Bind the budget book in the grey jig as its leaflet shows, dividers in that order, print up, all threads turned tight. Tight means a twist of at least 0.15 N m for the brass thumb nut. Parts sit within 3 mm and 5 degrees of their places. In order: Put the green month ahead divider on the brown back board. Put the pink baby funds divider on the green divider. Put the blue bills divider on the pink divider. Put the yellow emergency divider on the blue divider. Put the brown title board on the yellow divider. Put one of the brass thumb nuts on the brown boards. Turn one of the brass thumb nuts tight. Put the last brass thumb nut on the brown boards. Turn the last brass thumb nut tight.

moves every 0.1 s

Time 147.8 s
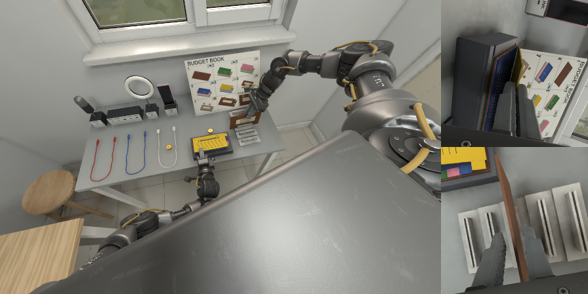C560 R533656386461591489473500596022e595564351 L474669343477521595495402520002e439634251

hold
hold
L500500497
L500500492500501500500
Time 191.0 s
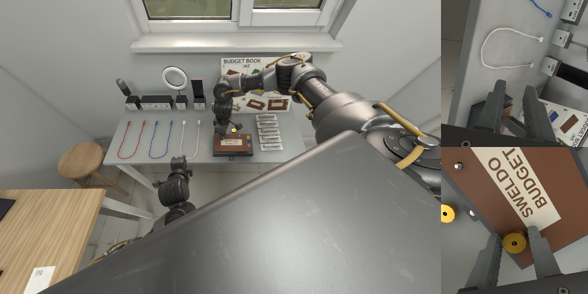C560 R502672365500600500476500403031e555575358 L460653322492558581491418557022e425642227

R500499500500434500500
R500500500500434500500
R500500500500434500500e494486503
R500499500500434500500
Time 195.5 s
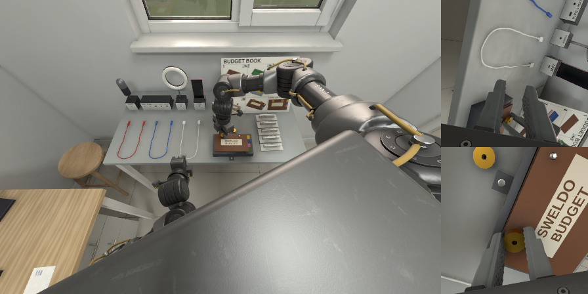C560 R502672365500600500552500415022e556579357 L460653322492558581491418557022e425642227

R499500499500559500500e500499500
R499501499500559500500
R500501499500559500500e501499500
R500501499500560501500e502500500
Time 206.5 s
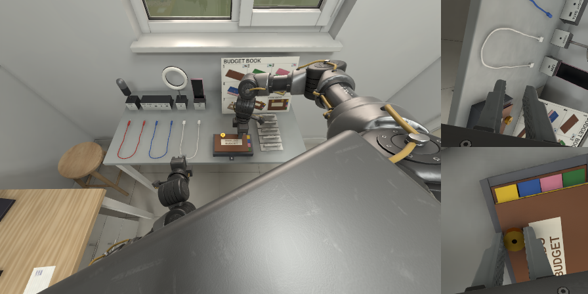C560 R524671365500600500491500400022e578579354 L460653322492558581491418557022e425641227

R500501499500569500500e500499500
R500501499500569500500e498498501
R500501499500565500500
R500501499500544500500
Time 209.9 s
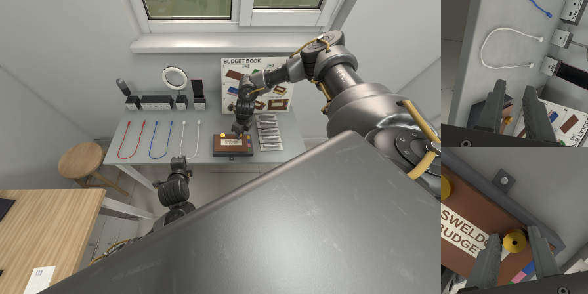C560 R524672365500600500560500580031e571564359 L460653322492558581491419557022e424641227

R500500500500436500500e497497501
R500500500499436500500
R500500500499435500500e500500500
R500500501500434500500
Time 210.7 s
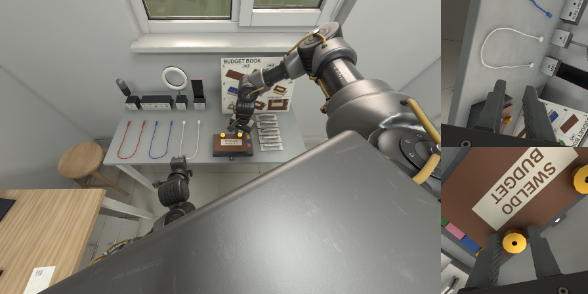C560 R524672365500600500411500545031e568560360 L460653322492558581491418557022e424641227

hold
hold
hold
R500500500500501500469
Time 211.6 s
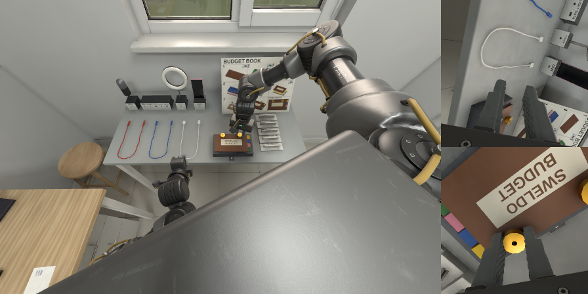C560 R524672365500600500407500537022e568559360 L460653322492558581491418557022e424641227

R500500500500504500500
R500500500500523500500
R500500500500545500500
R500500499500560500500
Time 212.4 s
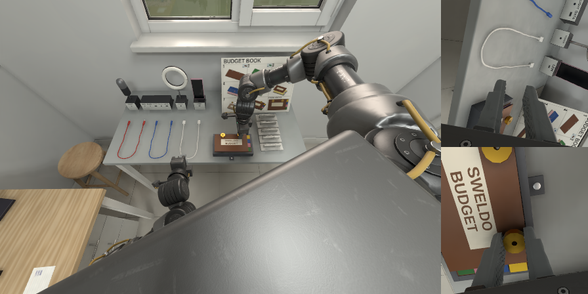C560 R524672365500600500491500600022e572564359 L460653322492558581491418557022e425641227

R500500500500565500500
R500500500500564500500
R500500500500565500500
R500500499500565500500
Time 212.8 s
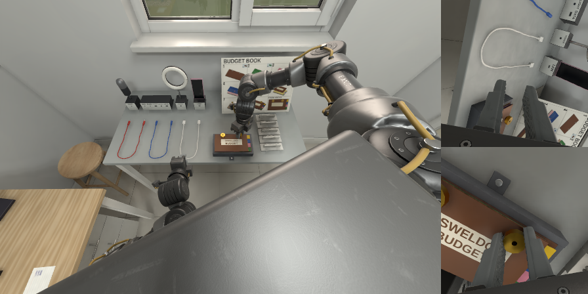C560 R524672365500600500576500565022e575569357 L460653322492558581491419557022e425641227

R500500500500565500500e504509497
R500500500500565500500
R500500500500565500500
R500500500500565500500
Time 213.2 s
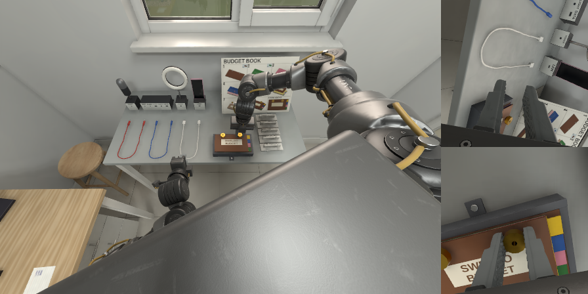C560 R524672365500600500599500486022e576573356 L460653322492558581491419557022e425641227

R500500500500565500500e501507498
R500500500500565500500
R500500500500565500500
R500500500500565500500
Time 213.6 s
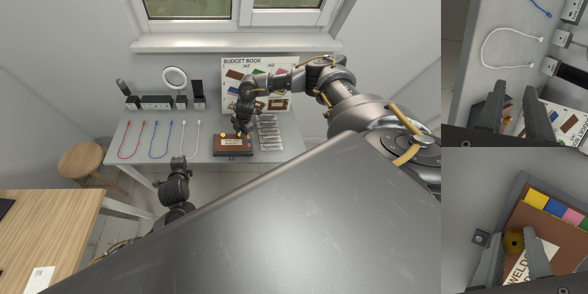C560 R524672365500600500555500417022e578576355 L460653322492558581491419557022e425641227

R500500500500566500500
R500500499500565500500
R500500499500565500500e501508497
R500500499500564500500e499500500
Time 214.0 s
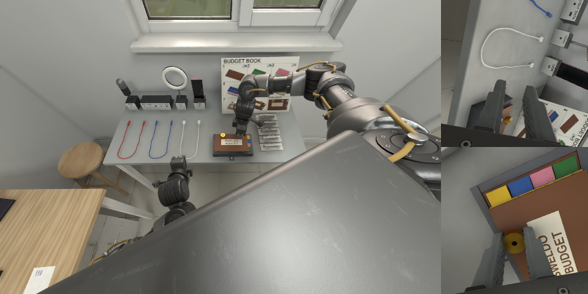C560 R524672365500600500475500403022e579580353 L460653322492558581491419557022e424642227

R500500500500565500500
R500500500500566500500e499501500
R500500500500561500500
R500500500500541500500
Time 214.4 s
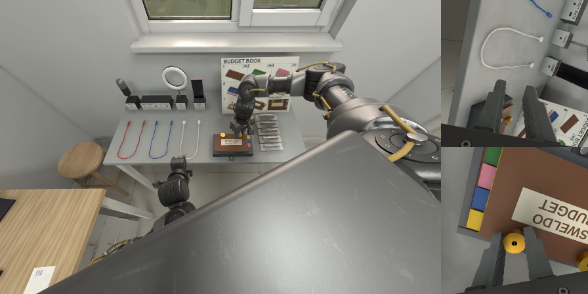C560 R524672365500600500416500445022e579580353 L460653322492558581491419557022e424641227

hold
hold
hold
R500500500500500500510
R500500500500500500509
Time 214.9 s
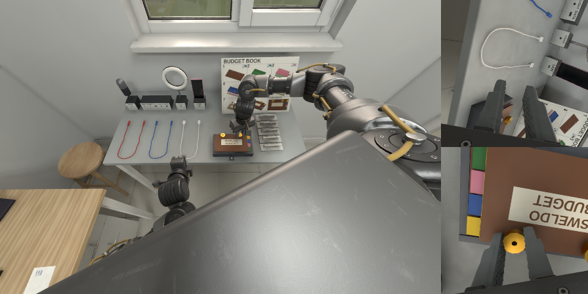C560 R524672365500600500408500460022e579581353 L460653322492558581491418557022e424641227

hold
hold
R500500499500496500500
R500500499500477500500
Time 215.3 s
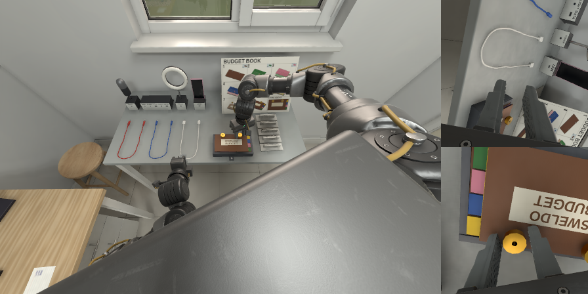C560 R524672365500600500409500459032e579581353 L460653322492558581491418557022e424641227

R500500500500455500500
R499499500500440500500
R500499500500436500500e497490504
R499499500500435500500
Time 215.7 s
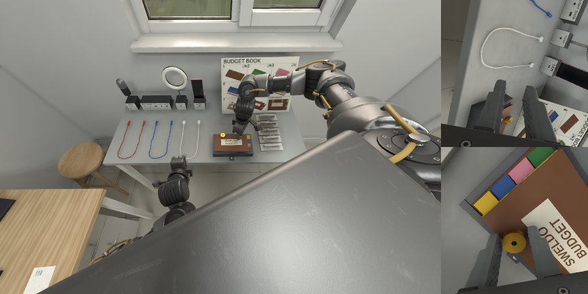C560 R524672365500600500464500407031e578579354 L460653322492558581491418557022e424641227

R500500500500434500500
R500500499500434500500e496490504
R500500500500435500500
R500499500500435500500
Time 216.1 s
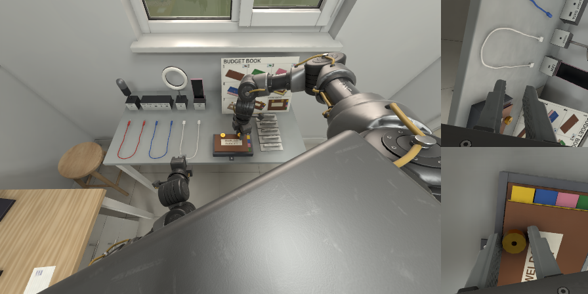C560 R524672365500600500537500407031e577575355 L460653322492558581491418557022e424641227

R500499500500435500500
R500500500500435500500
R500500500500435500500e495489504
R500500500500435500500
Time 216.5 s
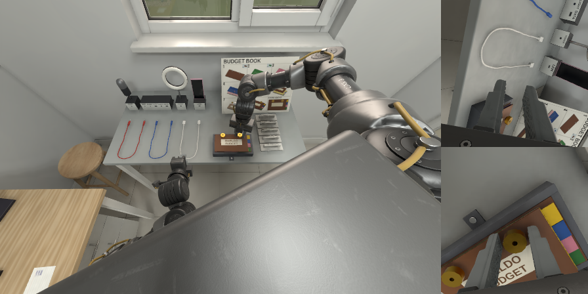C560 R524672365500600500594500466031e575572356 L460653322492558581491418557022e424641227

R500499500500435500500
R500499500500436500500
R500499500500435500500e495489503
R500500499500435500500
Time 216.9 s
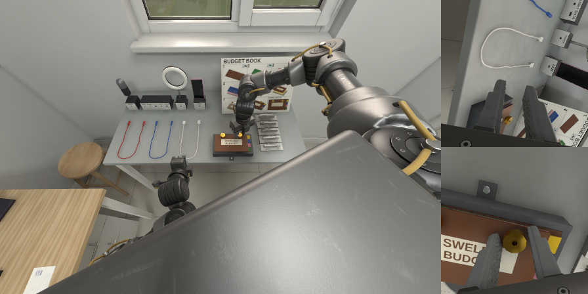C560 R524672365500600500588500547031e574568358 L460653322492558581491418557022e424641227

R500500500500435500500
R500500500500435500500e494489503
R500499500500435500500
R500499499500435500500
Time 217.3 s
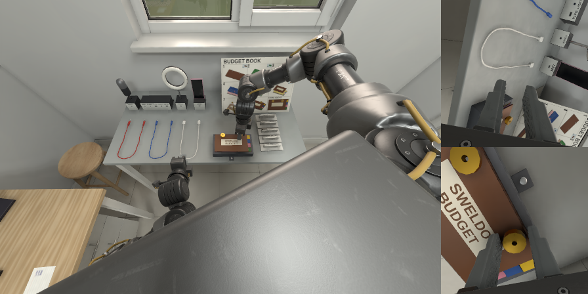C560 R524672365500600500512500599031e571564359 L460653322492558581491419557022e424641227

R500500500500435500500e498496501
R500500500500436500500
R500500500500436500500e500500500
R500499500499435500500
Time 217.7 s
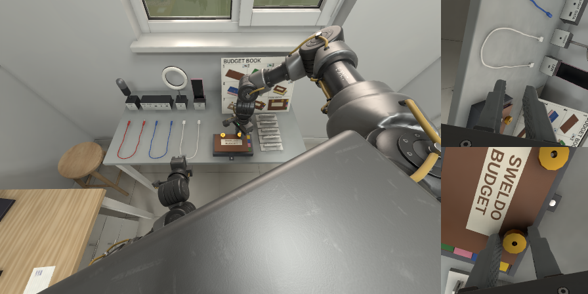C560 R524672365500600500434500575031e570562359 L460653322492558581491419557022e425642227

R500500500499439500500
R500500500500458500500
hold
hold
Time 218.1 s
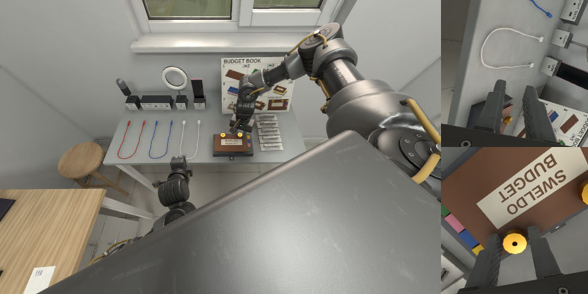C560 R524672365500600500407500537031e569560359 L460653322492558581491418557022e425641227

R500499500500500500500
hold
R499500500500500500469
R500500500
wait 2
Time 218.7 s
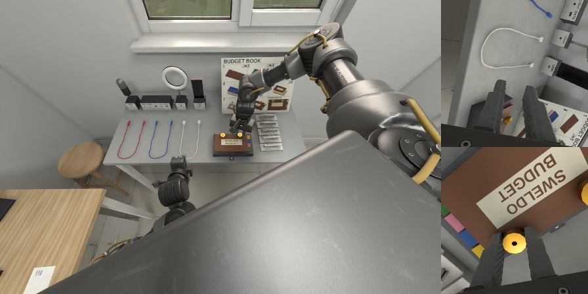C560 R524672365500600500407500537024e569560359 L460653322492558581491418557022e424641227

hold
hold
R500500500500512500500
R500500500500535500500
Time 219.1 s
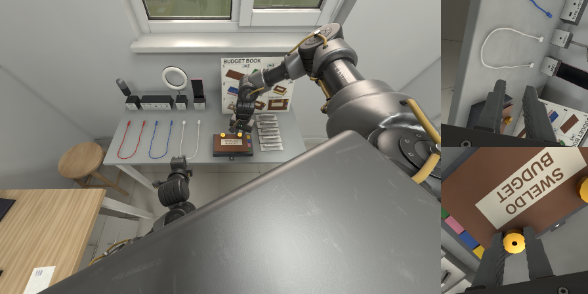C560 R524672365500600500411500545022e569561359 L460653322492558581491418557022e424641227

R500500500500555500500
R500500500500564500500
R500500500500565500500
R500500500500565500500
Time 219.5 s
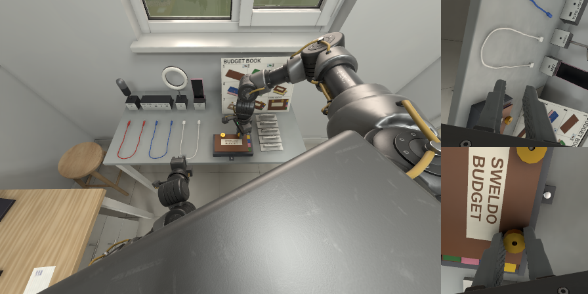C560 R524672365500600500461500592022e572565358 L460653322492558581491419557022e424641227

R500500500500565500500
R500500499500564500500
R500500499500564500500
R500500499500565500500e505509497
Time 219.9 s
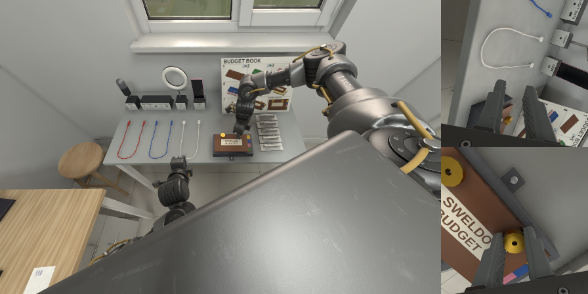C560 R524672365500600500552500586022e575569357 L460653322492558581491419557022e424641227

R500500500500565500500
R500500500500565500500
R500500500500565500500
R500500500500566500500e503508497
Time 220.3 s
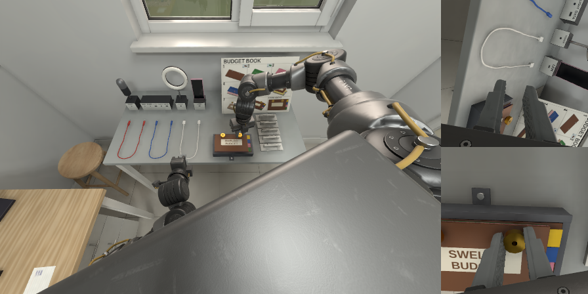C560 R524672365500600500598500518022e576573356 L460653322492558581491419557022e424641227

R500500500500565500500 Le502501497
R500500500500565500500
R500500499500565500500
R500500500500565500500
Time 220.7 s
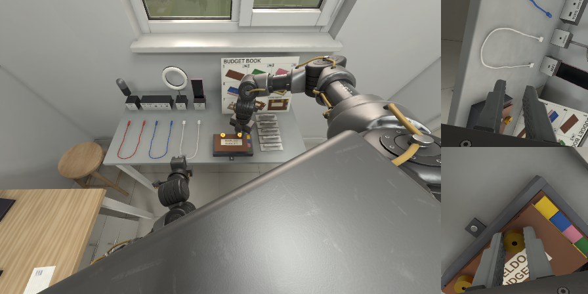C560 R524672365500600500578500438022e578576355 L460653322492558581491418557022e425642226

R500500500500565500500e501506498
R499500500500565500500
R499500499500565500500
R499500499500565500500e500504499
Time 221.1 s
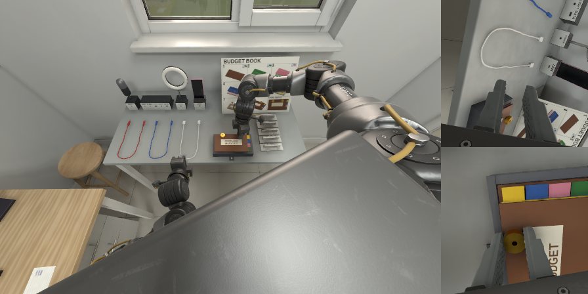C560 R524672365500600500516500401022e578579354 L460653322492558581491418557022e425642227

R500500500500565500500
R500500500500565500500e500502499
R500500500500566500500e499500500
R500500500500566500500e499497501
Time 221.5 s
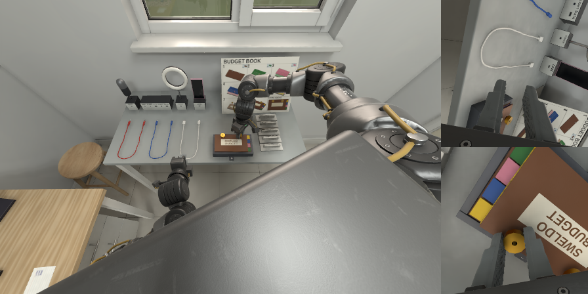C560 R524672365500600500429500430022e578580353 L460653322492558581491418557022e425642227

R500500500500552500500
R500500500500530500500
hold
hold
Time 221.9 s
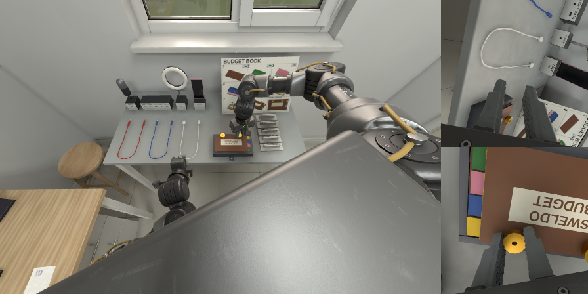C560 R524672365500600500408500460022e578580353 L460653322492558581491418557022e425642226

hold
R500500500500500500510
R500500500500500500509
hold
hold
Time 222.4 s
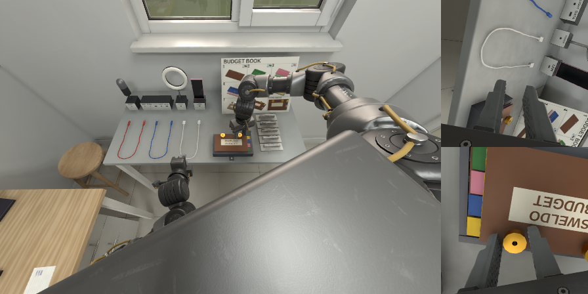C560 R524672365500600500408500460031e578580353 L460653322492558581491419557022e425642226

R500500500500487500500
R500500500500464500500
R500500500500445500500
R500500500500437500500e497490504
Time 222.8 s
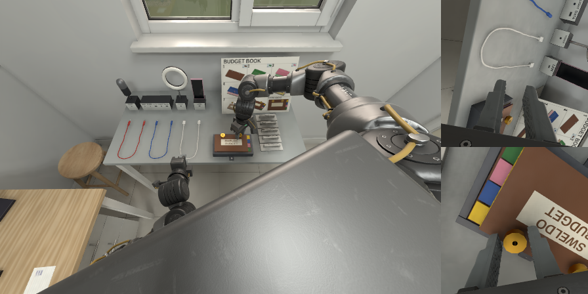C560 R524672365500600500437500422031e578579354 L460653322492558581491418557022e425642226

R500500500500435500500
R500499500500435500500
R500499499500435500500
R500499499500435500500e496490504
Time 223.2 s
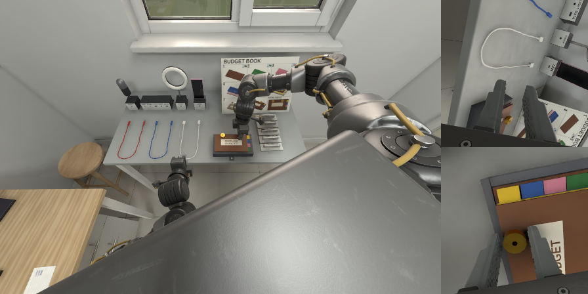C560 R524672365500600500517500401031e577575355 L460653322492558581491418557022e425642226

R500500500500435500500
R500500500500435500500
R500500500500435500500
R500499500500436500500e494489504
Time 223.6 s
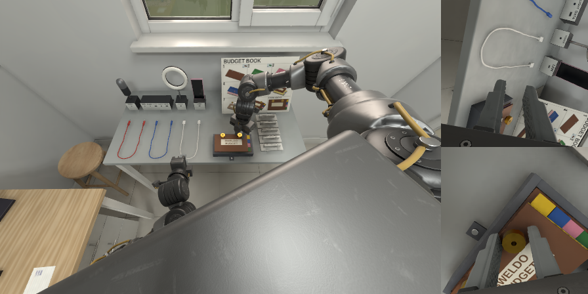C560 R524672365500600500585500447031e576572356 L460653322492558581491418557022e425642227

R500499500500435500500
R500499500500435500500
R500500500500436500500
R499500500500436500500e494489503
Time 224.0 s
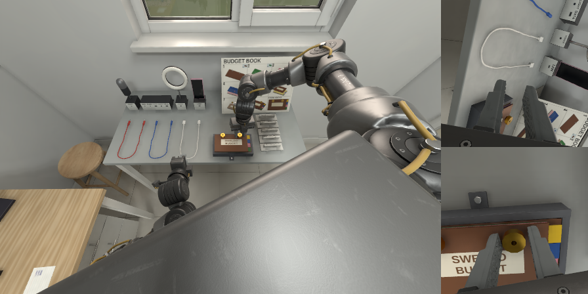C560 R524672365500600500598500518031e574568357 L460653322492558581491418557022e425642227

R500500500500435500500
R500500500500434500500
R500500500500435500500e494488503
R500499499500435500500
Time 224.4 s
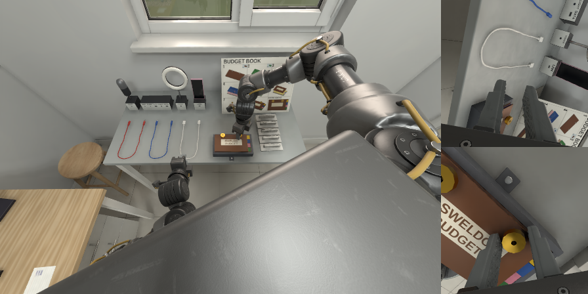C560 R524672365500600500552500586031e571564359 L460653322492558581491418557022e425642226

R499499500500436500500e498496501
R500499500500435500500
R500500500500435500500e503503499
R500500500500435500500
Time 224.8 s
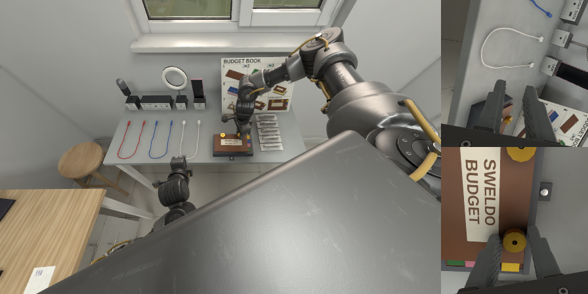C560 R524672365500600500461500592031e570563359 L460653322492558581491418557022e425642227

R500500500499436500500
R500499500499435500500
R500499500500448500500
R500500499500470500500
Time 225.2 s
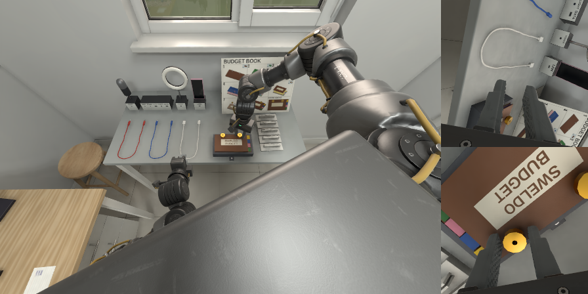C560 R524672365500600500411500545031e569560359 L460653322492558581491418557022e425642226

R500500500
hold
hold
R500500500500500500469
hold
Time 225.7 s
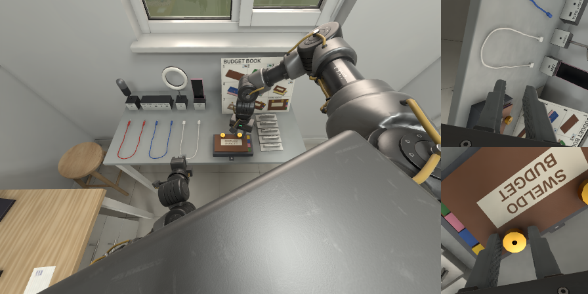C560 R524672365500600500407500536031e568560360 L460653322492558581491418557022e425642226

hold
hold
R500500500500504500500
R500500500500524500500
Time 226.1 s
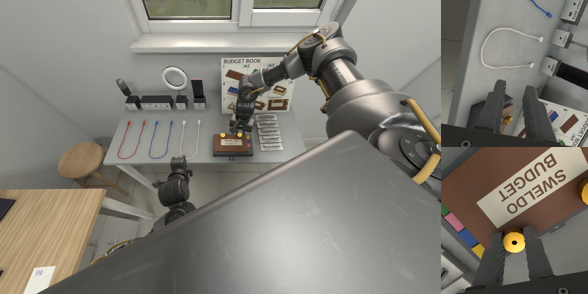C560 R524672365500600500407500537022e568560360 L460653322492558581491418557022e425642227

R500500500500546500500
R500500500500560500500
R500500500500564500500e506508498
R500500500500565500500
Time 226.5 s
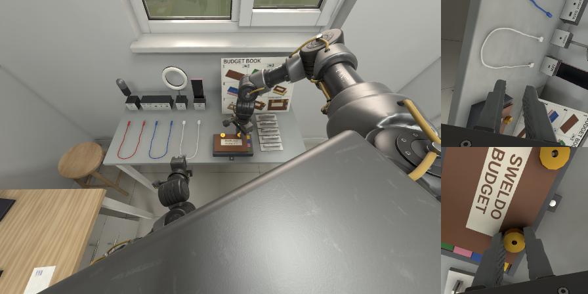C560 R524672365500600500442500581022e571563359 L460653322492558581491419557022e425642226

R500500500500566500500
R500500499500565500500
R500500500500564500500
R500500500500565500500
